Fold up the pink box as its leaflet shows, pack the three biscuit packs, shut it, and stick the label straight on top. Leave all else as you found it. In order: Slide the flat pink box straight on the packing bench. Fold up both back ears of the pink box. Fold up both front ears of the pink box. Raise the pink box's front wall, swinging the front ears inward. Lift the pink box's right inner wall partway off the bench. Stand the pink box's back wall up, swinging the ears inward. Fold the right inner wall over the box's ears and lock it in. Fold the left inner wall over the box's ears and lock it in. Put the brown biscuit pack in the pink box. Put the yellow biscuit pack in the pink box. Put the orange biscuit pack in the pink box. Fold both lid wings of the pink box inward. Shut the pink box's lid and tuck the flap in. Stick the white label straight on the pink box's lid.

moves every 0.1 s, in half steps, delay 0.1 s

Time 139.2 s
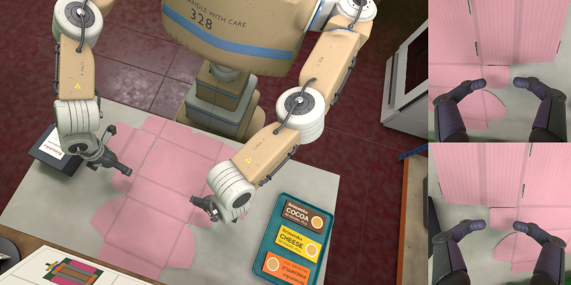C568 R438702305513599494591486461044t500469630i500530630e435616363 L509702274487599506591514460044t500530630i500470630e551619312

hold
R500522504 L503524504
R499548502 L503550499
R501554498500502500500 L498554499
R506540496 L495540502
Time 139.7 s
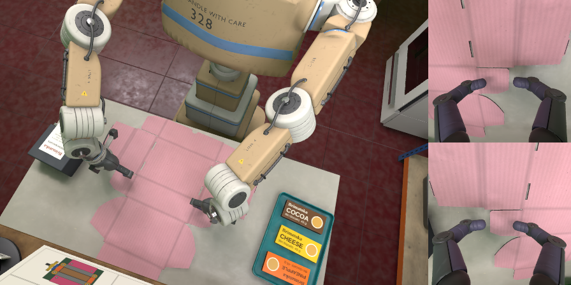C568 R438709305513599495591486461044t500469630i500530630e437620362 L509709274488599506591514460044t500530630i500470630e548623315

R515522496 L488522510
R519502498 L485502513
R518482500498500499500 L489482513499500502500
R513466502497500496500 L493466510500500504500
R512458503496500489500t500504500 L493458510504500511500
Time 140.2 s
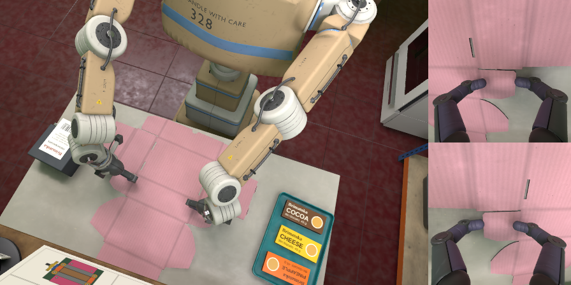C568 R440711303513599494590486460047t500466631i500530630e444626361 L506711274487599505591514460047t500534631i500470630e544628318

R513456504493500483500t500505499 L493456514509500518500t500496499
R516458503488498474500t500507499 L492460516512500526500t500494499
R520460501484498468500t500508498 L489462517514500531500e564486460
R522466500484498463500t500508498 L488464516516502535500t500492498
R523470498484500463500t500508498 L484466519517502537500t500491498
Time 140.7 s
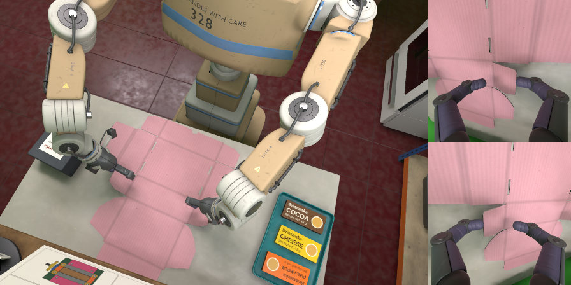C568 R443701302531594486586466462046t500467630i500530630e431619365 L503702275469594513586534463048t500534630i500470630e553622312

R529474496486500469500t500507500 L479472521514502531500
R535474493489500477500t500508501i500494500 L472474522511500523500t500492501i500506500
R546482489t500503503i500489500 L463484526t500496502i500511500
R552494485i500493500 L455494529502500505500
R553510483t500499502i500495500 L452510530i500505500
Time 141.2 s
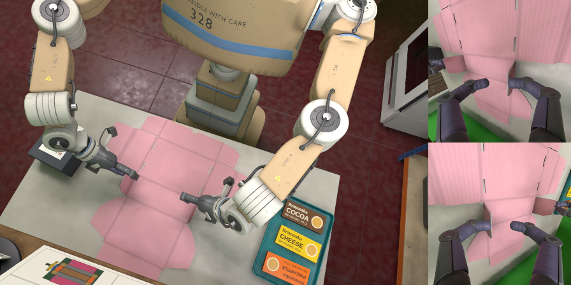C568 R451696298548585478578447466028t500479628i500523631e423620369 L495696279452585521578553466028t500521627i500477630e562622308

R550524484t500497502i500497500 L456524527t500504502i500502500
R545532486t500499499i500495498e553526479 L462532524t500501500i500504498
R537540489e553530482 L470540521
R528544493t500503499i500494498e553536488 L478544518t500497500i500506498
R521542497t500504500i500495499e549536491 L484540514t500496500i500505499
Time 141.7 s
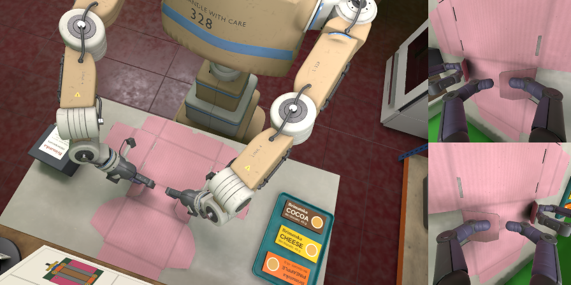C568 R462704293549585479578447466023t500477628i500517629e435625364 L485704284452585522578553466023t500523629i500483629e550627314

R513526502t500504500i500495499e534526494 L493524510t500496500i500504499
Rt500502502i500505502e517512497 L498508508t500498501i500495502
Lt500500502
Rt500500503
R506498505t500494502i500507501 L501498507500500500500t500506502i500493501
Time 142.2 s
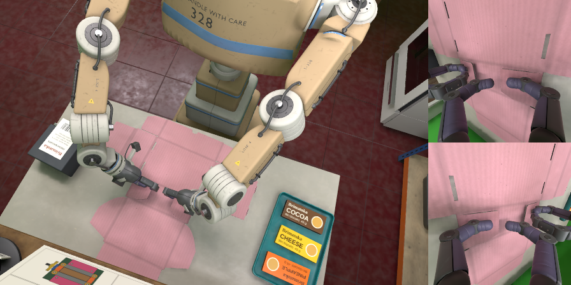C568 R463708293548585479578448465020t500481629i500518630e441629362 L483708284452585521578552466020t500519629i500482630e546630318

R505474504502498501500t500486502i500512500 L504474506499500497500t500513502i500488501
R501446507504500506500t500484502i500510500 L506446505496500494500t500515502
R497420510504500511500t500487501 L511420505495500491500t500513501i500493500
R497416521505500512500t500495500 L518418513495500488500
R492440543507500512500t500503498 L536442526495500487500t500498499
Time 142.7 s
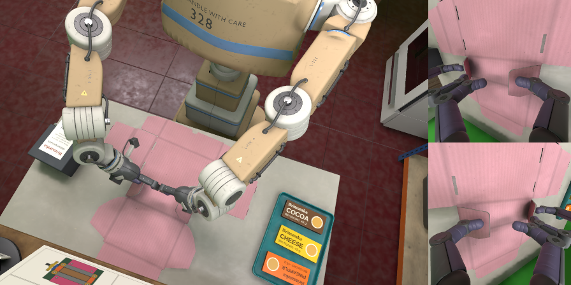C568 R463697293543588481581453465049t500464632i500529630e439622362 L483697284457588518581547464049t500536632i500471631e546623316

R487466563507500512500t500506498 L555464533495500487500t500494499
R483482576507500512500e417484537 L570480539495500487500e597496456
R482492591506498514500 L583490545494502486500t500497499e598490463
R482502605506498514500 L590502557494502484500e588484474
R488512607507498512500 L589512564496502485500e575480483
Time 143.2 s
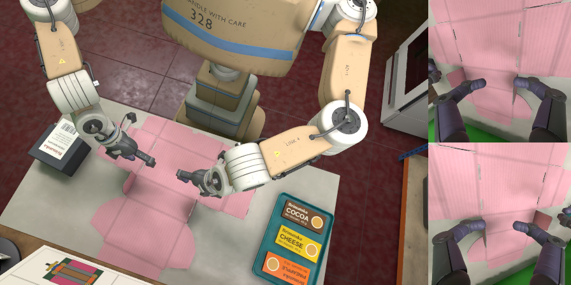C568 R458691310531594485586465462044t500469630i500530630e421615370 L499691292468594512586535462044t500531630i500470631e568619306

R493520606509500513500e454504535 L585522568496500485500e560480491
R500526605509500513500e466496528 L581528571496500485500e549492495
R504530602507498512500e474500525 L576530573498502486500e538496496
R506534601507498512500 L574534572498502486500e530502499
R505542589508500511500 L564542565495500487500e518512500
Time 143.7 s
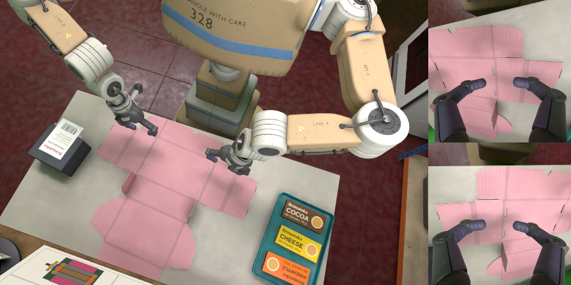C568 R456697337520598490589478461044t500469630i500530630e408615380 L520697309480598508589522461044t500530630i500470631e585615303

R505560567506500510500 L545560549497500488500e496528500
R506566538505500507500 L524568529498500490500
R507560517505498504500 L508560515
R509538500 L496538507
R517518497 L488518510
